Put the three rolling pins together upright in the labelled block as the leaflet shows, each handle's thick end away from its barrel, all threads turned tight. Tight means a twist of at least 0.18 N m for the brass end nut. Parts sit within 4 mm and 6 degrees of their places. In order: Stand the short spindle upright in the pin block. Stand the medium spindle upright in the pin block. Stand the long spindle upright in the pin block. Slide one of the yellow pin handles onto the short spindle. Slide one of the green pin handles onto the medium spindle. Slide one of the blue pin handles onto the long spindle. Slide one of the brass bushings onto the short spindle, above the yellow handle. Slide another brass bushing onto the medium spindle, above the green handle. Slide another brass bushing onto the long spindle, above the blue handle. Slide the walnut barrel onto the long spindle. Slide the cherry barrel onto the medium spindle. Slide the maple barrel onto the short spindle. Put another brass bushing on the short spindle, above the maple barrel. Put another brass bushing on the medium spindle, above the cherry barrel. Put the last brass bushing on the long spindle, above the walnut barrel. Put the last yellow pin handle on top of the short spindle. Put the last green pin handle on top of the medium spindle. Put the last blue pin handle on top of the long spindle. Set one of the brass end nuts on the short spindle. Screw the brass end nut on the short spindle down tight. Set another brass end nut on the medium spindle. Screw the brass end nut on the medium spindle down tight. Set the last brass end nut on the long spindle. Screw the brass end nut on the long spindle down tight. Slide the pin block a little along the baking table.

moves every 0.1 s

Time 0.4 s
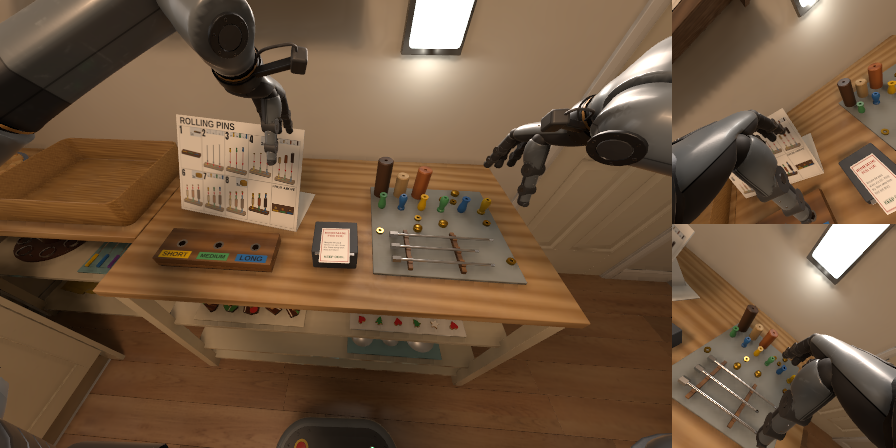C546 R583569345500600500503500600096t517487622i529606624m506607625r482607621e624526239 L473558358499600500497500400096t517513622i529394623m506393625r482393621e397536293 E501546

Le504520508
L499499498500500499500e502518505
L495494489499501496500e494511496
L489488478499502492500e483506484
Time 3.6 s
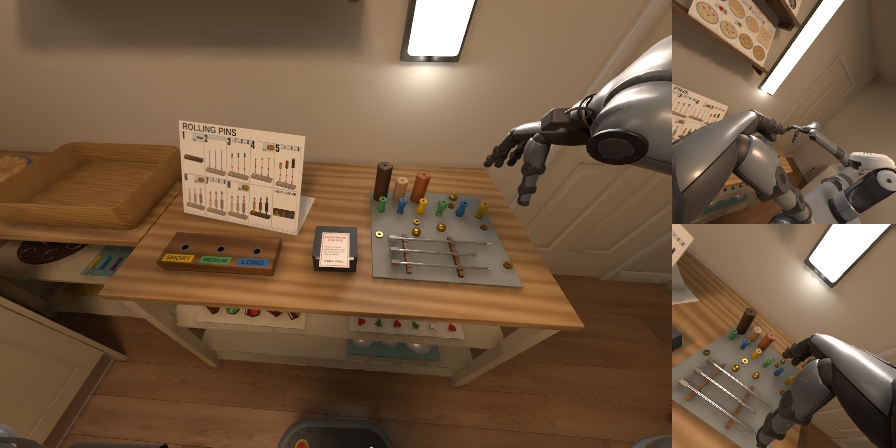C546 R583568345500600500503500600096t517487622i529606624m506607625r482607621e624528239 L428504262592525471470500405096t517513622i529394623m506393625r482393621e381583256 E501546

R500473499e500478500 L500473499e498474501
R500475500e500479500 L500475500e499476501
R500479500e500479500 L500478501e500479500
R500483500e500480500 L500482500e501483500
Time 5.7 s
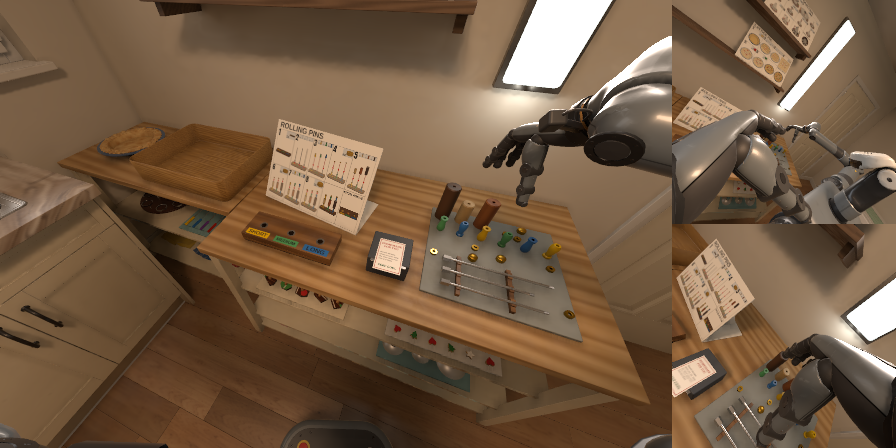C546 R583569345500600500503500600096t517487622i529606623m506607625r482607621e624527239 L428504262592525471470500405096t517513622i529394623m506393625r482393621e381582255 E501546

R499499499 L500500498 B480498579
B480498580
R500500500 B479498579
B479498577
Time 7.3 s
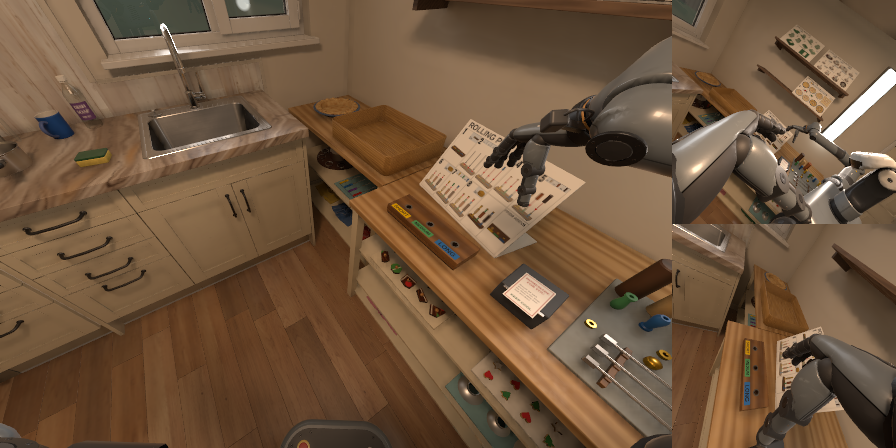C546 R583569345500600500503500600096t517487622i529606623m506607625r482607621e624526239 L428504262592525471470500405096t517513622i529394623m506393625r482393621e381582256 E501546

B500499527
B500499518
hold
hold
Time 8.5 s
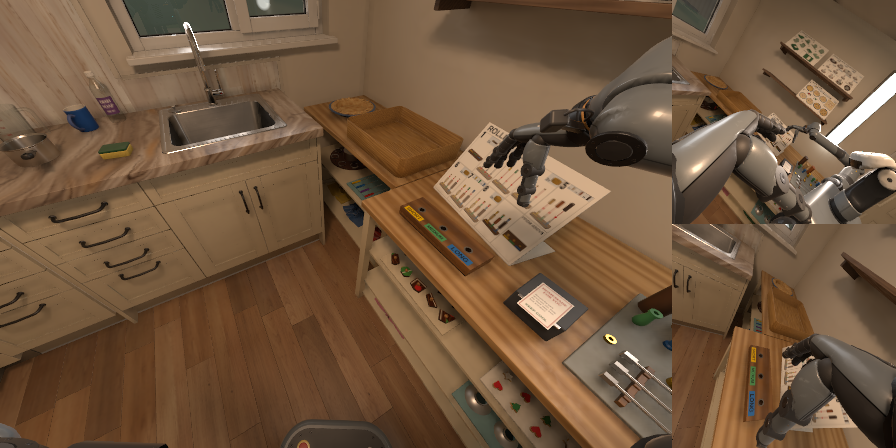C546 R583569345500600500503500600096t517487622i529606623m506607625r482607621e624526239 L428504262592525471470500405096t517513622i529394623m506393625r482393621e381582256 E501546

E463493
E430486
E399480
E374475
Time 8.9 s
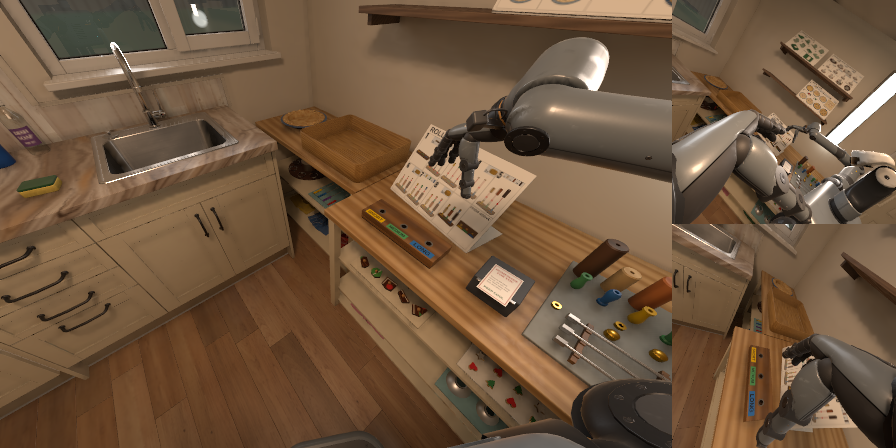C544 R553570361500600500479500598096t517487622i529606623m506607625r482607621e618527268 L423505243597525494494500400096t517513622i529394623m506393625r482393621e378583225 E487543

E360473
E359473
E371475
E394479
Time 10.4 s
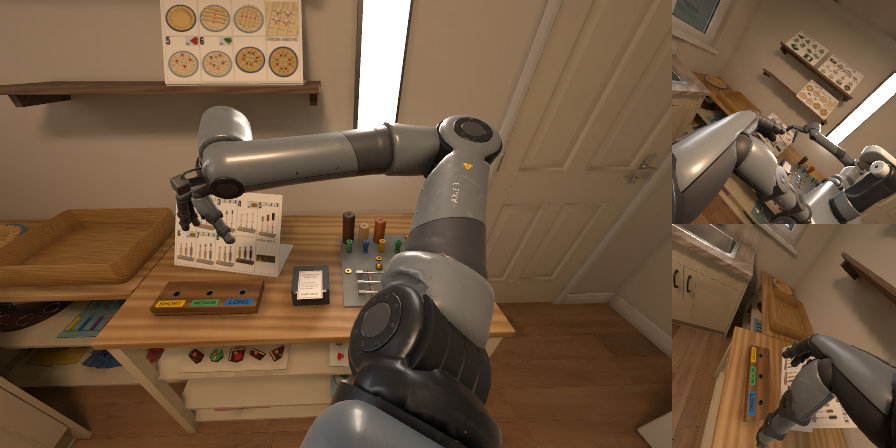C534 R435573353500600500412500548096t517487622i529606623m506599625r482602622e548531342 L440509177567525570572500431096t517513622i529394623m506393625r482393621e424587132 E438534

Ri500499500m500442465r505439475
Rm500457456r504446454
Rm500481466r502471452
Rr500492474
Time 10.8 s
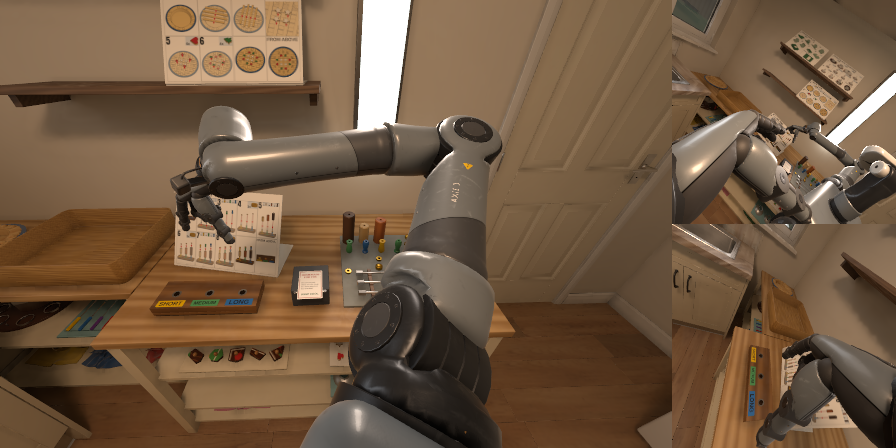C534 R435573353500600500412500548071t517487622i529605624m506545580r487541574e548531342 L440509177567525570572500431096t517513622i529394623m506393625r482393621e424587132 E438534

Rm500498493r500498492
Rm500499496r500500495
hold
L500498500
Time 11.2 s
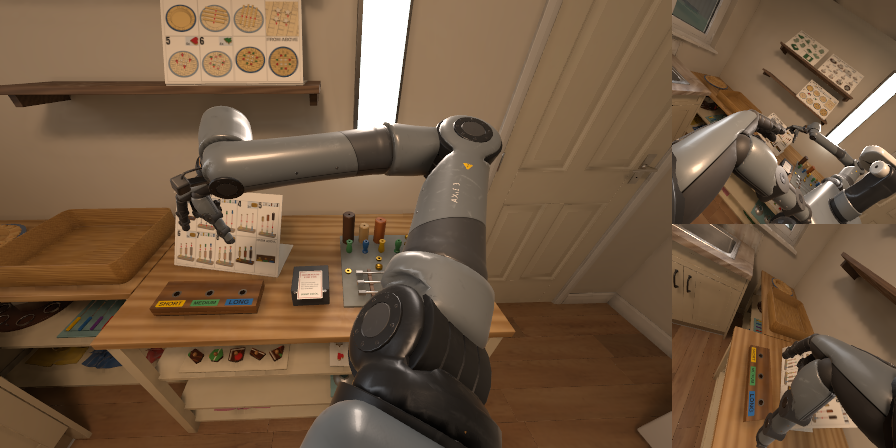C534 R435573353500600500412500548071t517487622i529605624m506544575r487540567e548531342 L440509177567525570572500431096t517513622i529394623m506393625r482393621e424587132 E438534

Re500496500 L500496500e500496500
R500501500e500493500 L500494500e500494500
Re501491500 L500492500e500492500
Re501490500 L500490500e500490500
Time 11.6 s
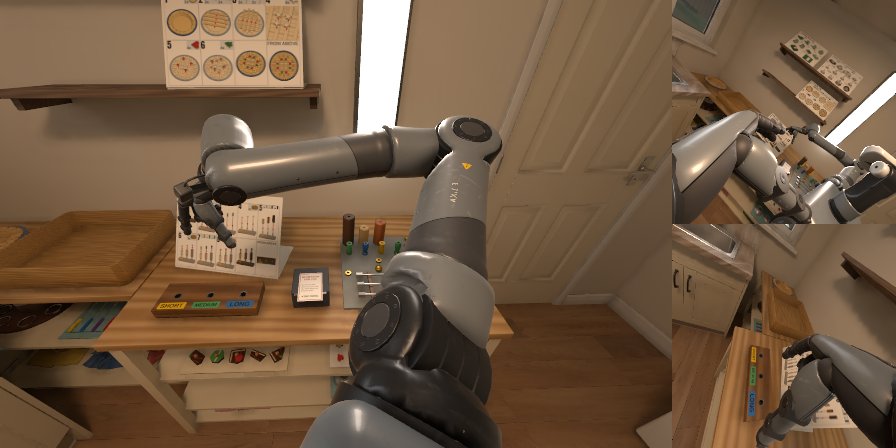C534 R435577353500600500412500548071t517487622i529605624m506544575r487540567e548532342 L440509177567525570572500431096t517513622i529394623m506393625r482393621e424587132 E438534

Re500488500 L501488500e500488500
Re500487500 L501486500e500487500
Re500486501 L500485500e500485500
Re500485501 L500483500e500483500
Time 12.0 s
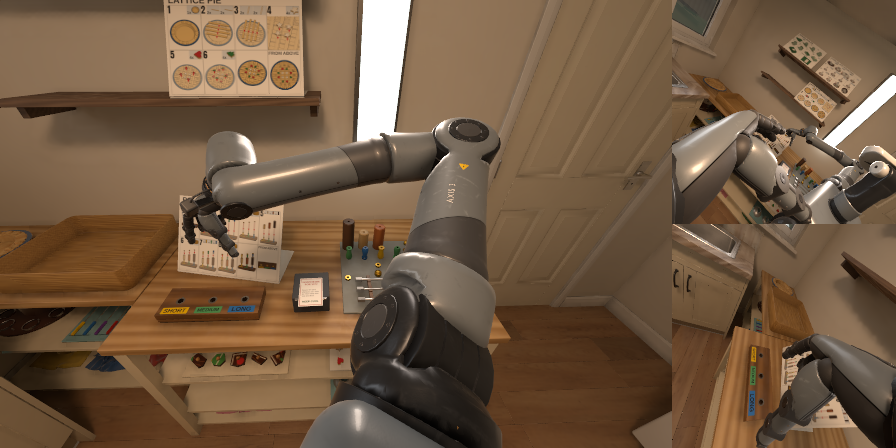C534 R435583353500600500412500548071t517487622i529605624m506544575r487540567e548533342 L440509177567525570572500431096t517513622i529394623m506393625r482393621e424587132 E438534

Re499484501 L500482500e500482500
Re499484502 L500481500e500481500
Re499484502 L500480500e500480500
Re499485502 L500479500e500479500
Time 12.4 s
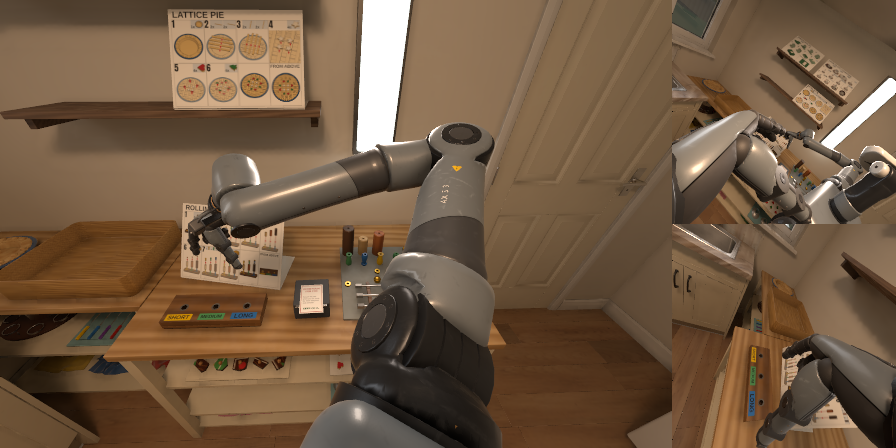C534 R435592353500600500412500548071t517487622i529605624m506544575r487540567e547534343 L440509177567525570572500431096t517513622i529394623m506393625r482393621e424588132 E438534

Re498486503 L500478500e499478500
Re498487503 L500478500e499478500
Re498487503 L500478500e500478499
Re498488503 L500478500e500478499
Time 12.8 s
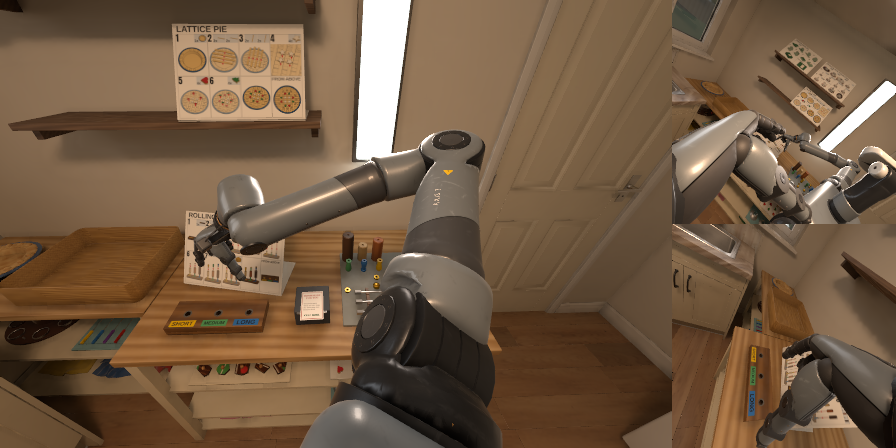C534 R435601353500600501412500548071t517487622i529605624m506544575r487540567e547537345 L440508177567525570572500430096t517513622i529394623m506393625r482393621e424587132 E438534

Re498489503 L501478500e500478499
Re498490503 L501480500e500480500
Re498490503 L500481500e500481500
R500500500e498491503 L500482500e500482500
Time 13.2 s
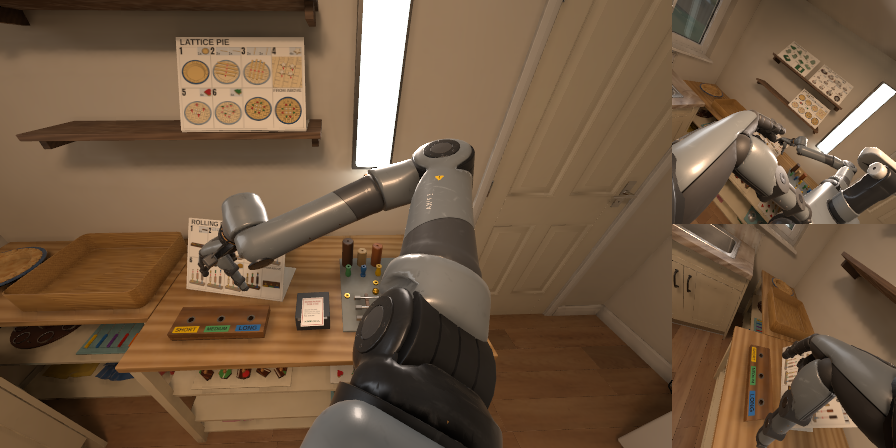C534 R435609353500600500412500548071t517487622i529605624m506544575r487540567e545541346 L440507177567525570572500431096t517513622i529394623m506393625r482393621e423586132 E438534

R500499500e499492503 L500483500e500483500
Re499493503 L500483500e500483501
Re498493503 L500484500e501484501
Re498492503 L500485500e501485502
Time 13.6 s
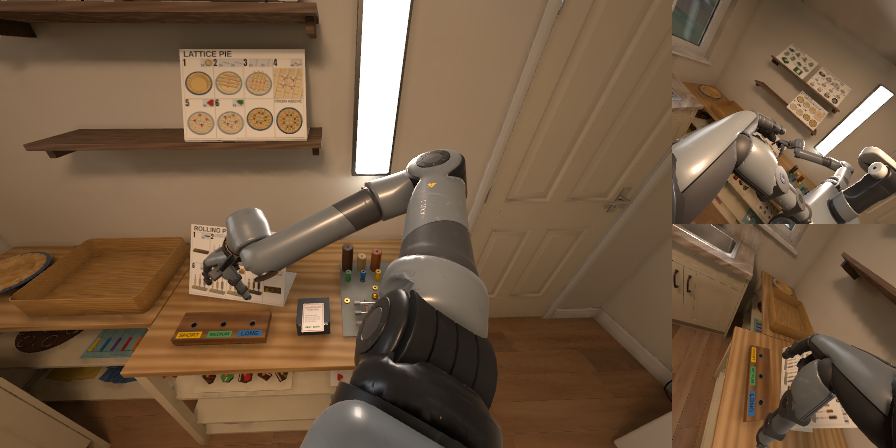C534 R435617353500600500412500548071t517487622i529605624m506544575r487540567e545546348 L440508177567525570572500430096t517513622i529394623m506393625r482393621e424586132 E438534

R500500499e498493503 L500487500e501487502
R500499500e499495502 L500489500e501489501
Re500497501 L500491500e500491500
L500493500e499492500
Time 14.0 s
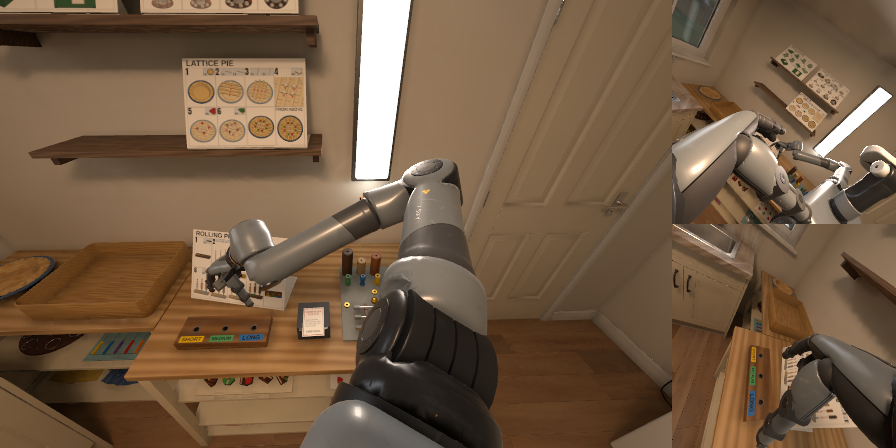C534 R435623353500600501412500548071t517487622i529605624m506544575r487540567e544549349 L440509177567525570572500431096t517513622i529394623m506393625r482393621e424587132 E438534

R500499499 L500495500e500495500
L500497500
hold
hold
hold
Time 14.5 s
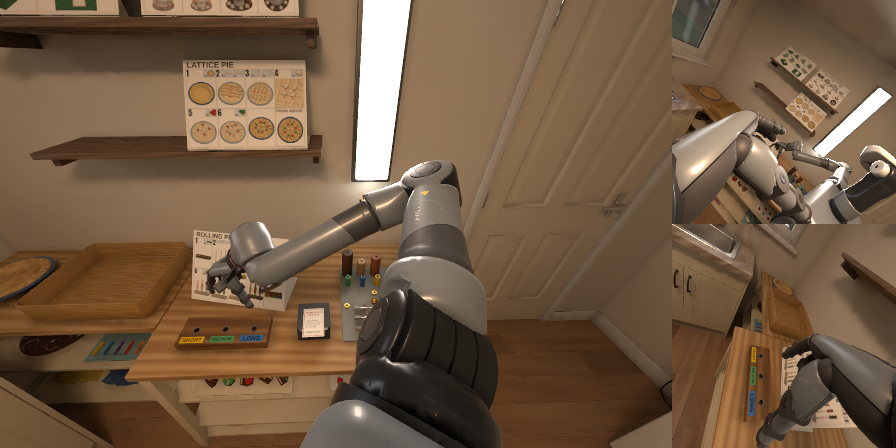C534 R435623353500600501412500548071t517487622i529605624m506544575r487540567e544550349 L440509177567525570572500431096t517513622i529394623m506393625r482393621e424587132 E438534

R504508506t500505501i499490501
R510518513t500510502i499485501
R515528520499502500500t500511501i499485497
R519534524499503501500t500511499i499487489
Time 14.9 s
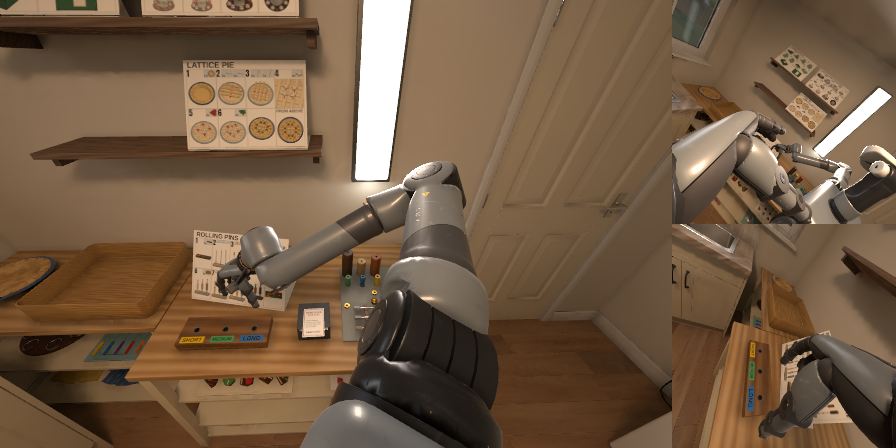C534 R439631358500600500413500549054t517496624i528590624m506544575r487540567e545550348 L440509177567525570572500430096t517513622i529394623m506393625r482393621e424587132 E438534

R521537525498504501500t500511494i499487485
R523538525498506501500t500513487i499489489
R525537525498507501500t500512486i499489495
R526536523498508501500t500510490i499490499
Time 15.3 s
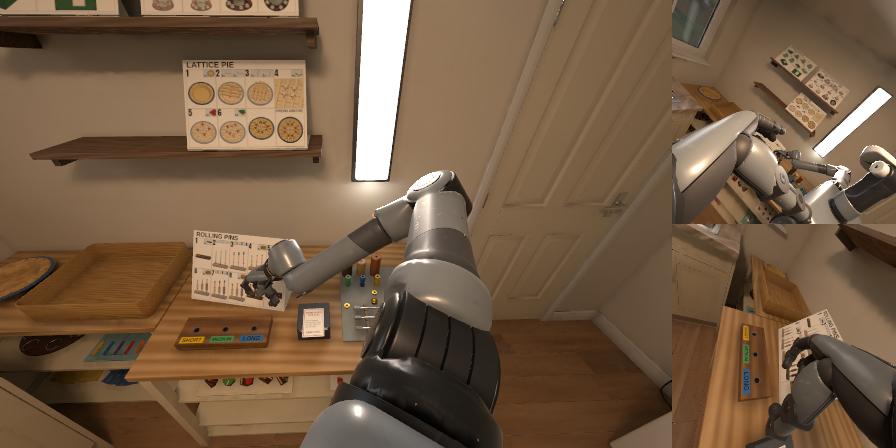C534 R449647369499600497417501556030t517513612i526574610m506544575r487540567e548555347 L440509177567525570572500431096t517513622i529394623m506393625r482393621e424587132 E438534

R528535522498509501500t500510495i499494499
R531535522497510501500t500510499i499495500
R534534521498511501500t500505499i500498499
R535531519498512501500t501505498i500492497m500500498r500500498
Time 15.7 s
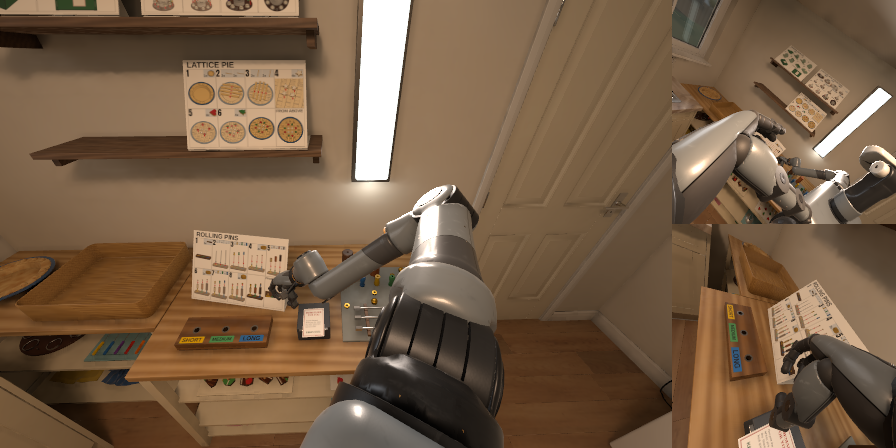C534 R462663379497600494426502567015t517524608i526566609m506544575r487540567e552562346 L440509177567525570572500431096t517513622i529394623m506393625r482393621e424587132 E438534

R538529517498513500500t500499500i500499500m500500499r500500499
R540528516499513500500t500502500r500500501
R541527514499514501500t500501501i500500501m500500501r500500501
R542526513499516501500t501508498i500492497m500500498r500500498
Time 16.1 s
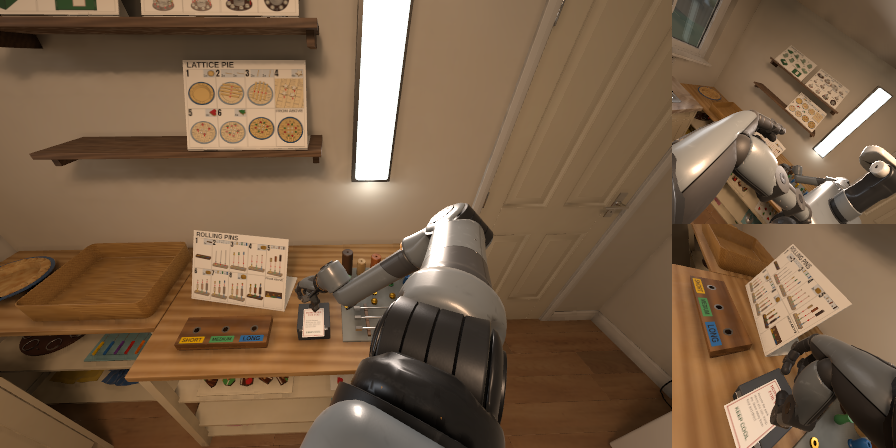C534 R480676386494599492441503581012t518526607i526564609m506544574r487540567e559569341 L440509177567525570572500430096t517513622i529394623m506393625r482393621e424587132 E438534

R543524511500517500500t500501500i500501500m500500501r500500499e517516486
R545522510500517500500t499500500m500500501r500500501
R545521509500517500500t499498501
R546520508501517501500r500500501
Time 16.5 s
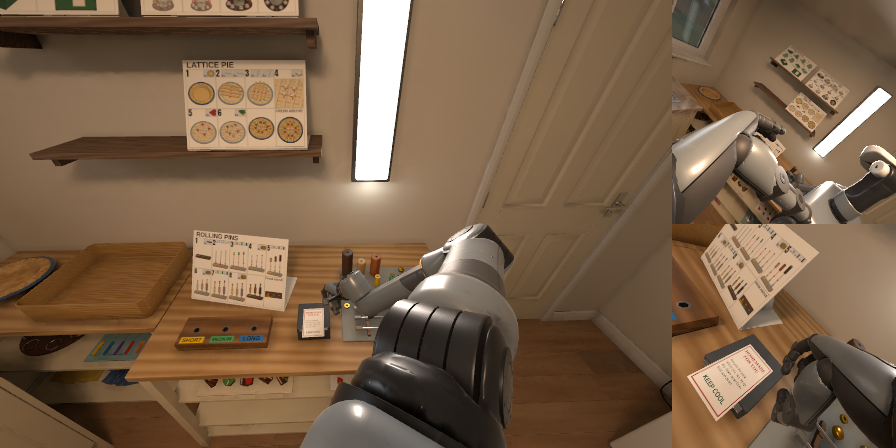C534 R499686390492599493464504593010t517528607i526565608m506544575r487540567e567576334 L440509177567525570572500430096t517513622i529394623m506393625r482393621e424587132 E438534

R547518507501518501500
R547517506501518500500
R547516505501518500500e513513481
R548515504501518501500e512513480
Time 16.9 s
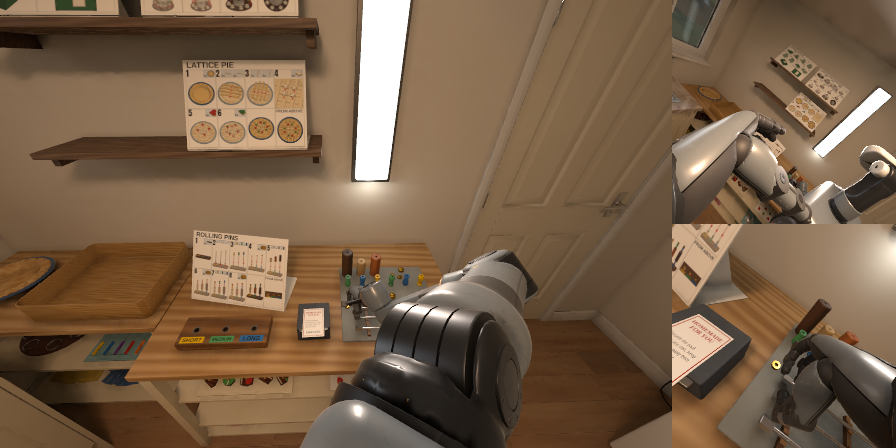C534 R520693393489599496491503600011t517527607i526565609m506544575r487540567e574583325 L440509177567525570572500430096t517513622i529394623m506393625r482393621e424587132 E438534

R549514504501518501500e511513480
R548513503502517501500e510514480
R546512503502516501500
R542510502501514501500
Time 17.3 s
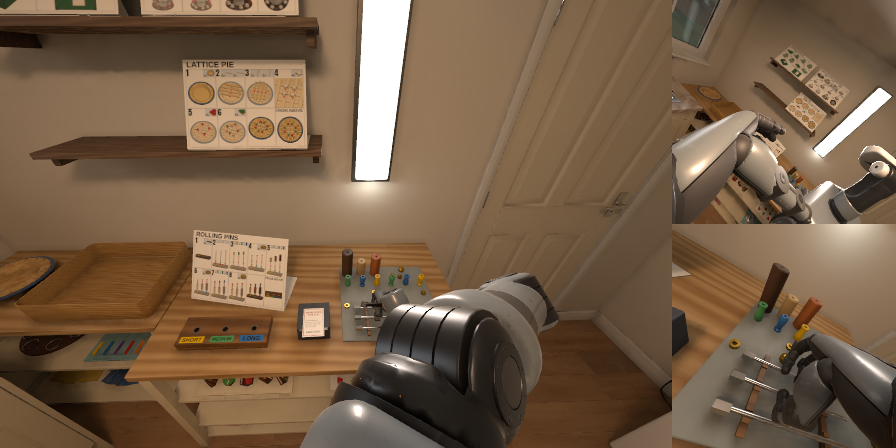C534 R542699395487599501517501599011t517527607i526565609m506544575r487540567e579588316 L440509177567525570572500430096t517513622i529394623m506393625r482393621e424587132 E438534

R532507502501511500500
R522505501501507500500
R510502501
R503500500500501500500
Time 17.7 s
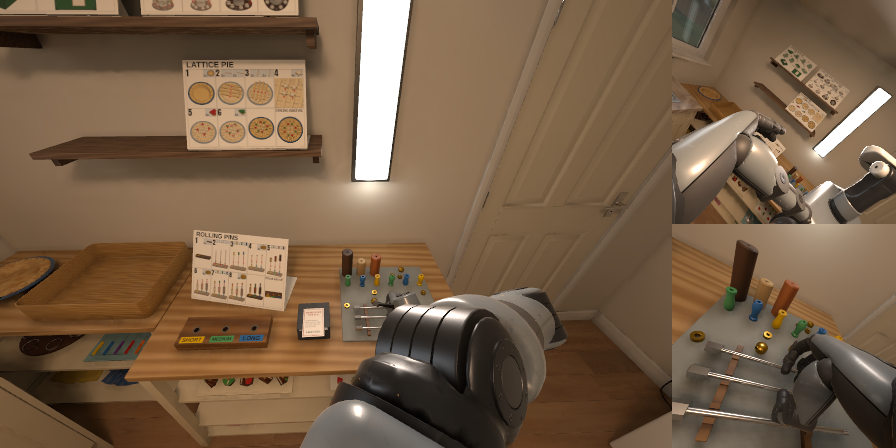C534 R552701395486599504528500596011t517527607i526565609m506544575r487540567e580591312 L440509177567525570572500430096t517513622i529394623m506393625r482393621e424587132 E438534

hold
hold
R497508501
R494515502
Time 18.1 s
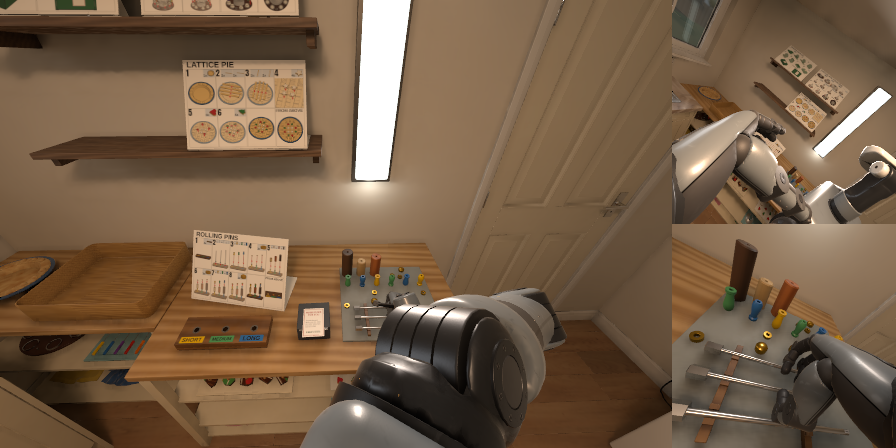C534 R552702395486599504528500596011t517527607i526565609m506544575r487540567e579592312 L440509177567525570572500430096t517513622i529394623m506393625r482393621e424587132 E438534

R494517501500500499500
R495516501
R496514501
R497511501
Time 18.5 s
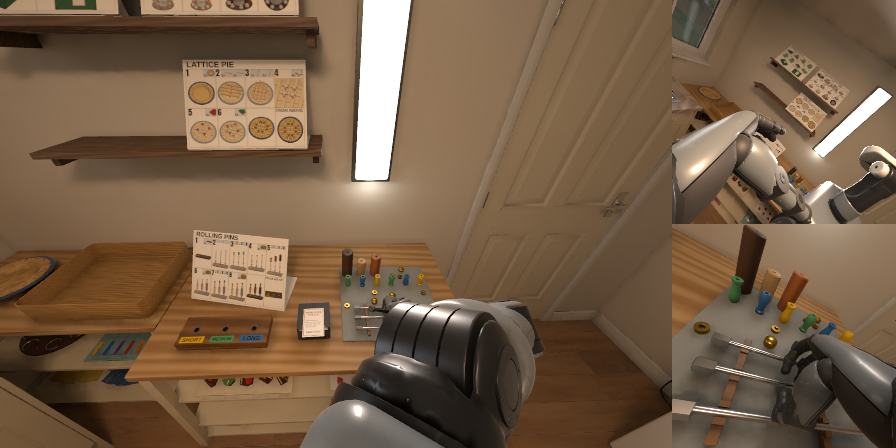C534 R549709396487599504528500596011t517527607i526565609m506544575r487540567e574599312 L440509177567525570572500431096t517513622i529394623m506393625r482393621e424587132 E438534

R499506501
hold
R500502499
hold
Rt500503500i500498500
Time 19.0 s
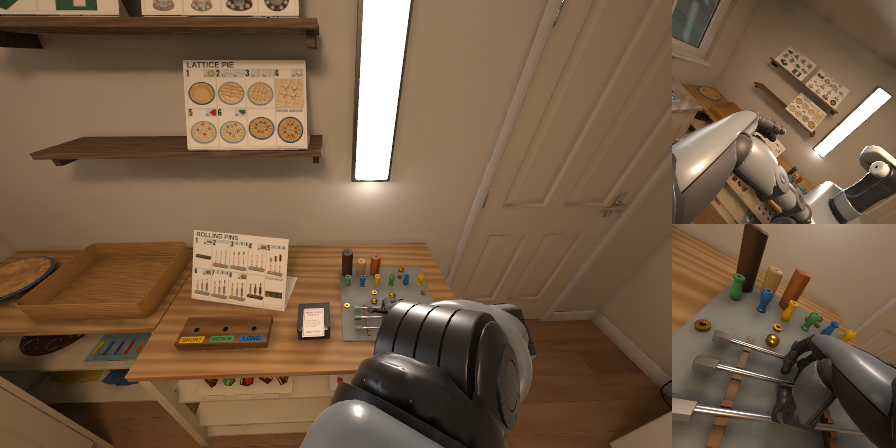C534 R549711396487599504528500596010t517528607i526565609m506544575r487540567e573601312 L440509177567525570572500431096t517513622i529394623m506393625r482393621e424587132 E438534

Rt500505500i499495500
hold
Ri500495500
Ri500495500
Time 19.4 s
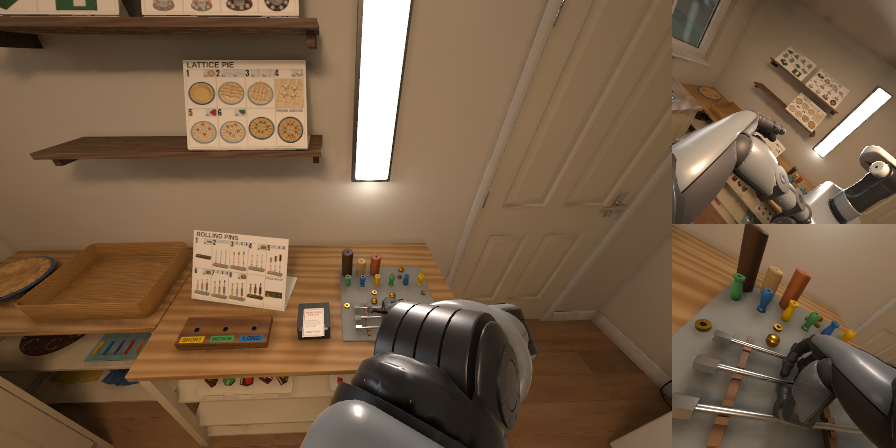C534 R549711396487599503528500596003t518532607i525560609m506544575r487540567e573601312 L440509177567525570572500430096t517513622i529394623m506393625r482393621e424587132 E438534

Ri500495500
Rt500502500i500495500
Rt500503500i500500501
Rt500504501i500501500
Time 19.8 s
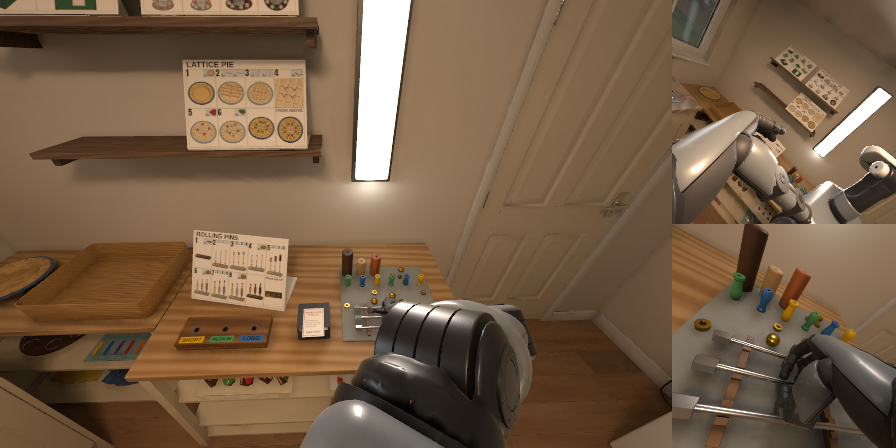C534 R549711396487599504528500596000t518534607i525556609m506544575r487540567e573601312 L440509177567525570572500431096t517513622i529394623m506393625r482393621e424587132 E438534

Rt500504500
Rt500504500
Rt500504500
Rt500504500
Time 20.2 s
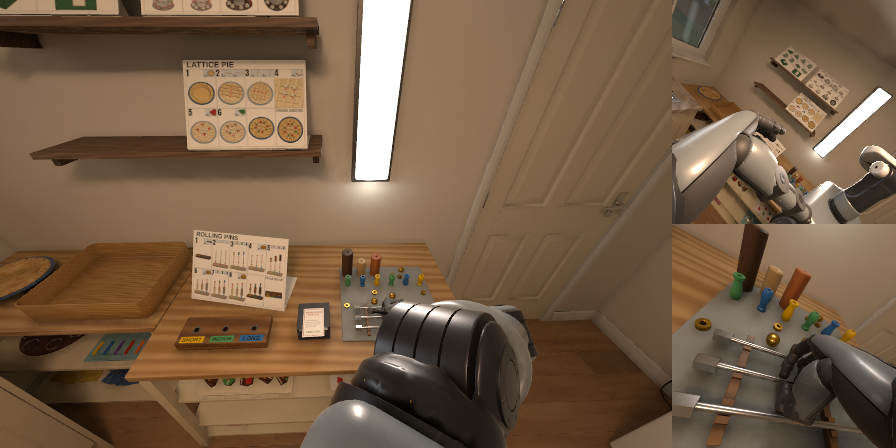C534 R549711396487599504528500596000t518539608i525558609m506544575r487540567e573601312 L440509177567525570572500431096t517513622i529394623m506393625r482393621e424587132 E438534

Rt500500499i500498499
Rt501503497i500495497m500500498r500500498
Rt501502498m500500497r500500497
Rm500500497r500500497
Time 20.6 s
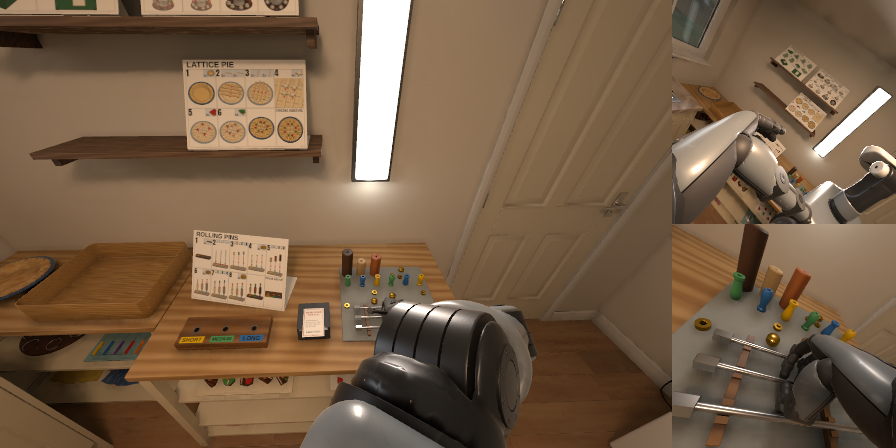C534 R549711396487599504528500596000t517539607i525557609m506544573r487540565e573601312 L440509177567525570572500431096t517513622i529394623m506393625r482393621e424587132 E438534

Rt501504499i500495498m500500497r500500497
Rt501504498m500500497r500500497
Rt501505498i500494497m500500497r500500497
hold
Rt501506497i499493496m500500497r500501498
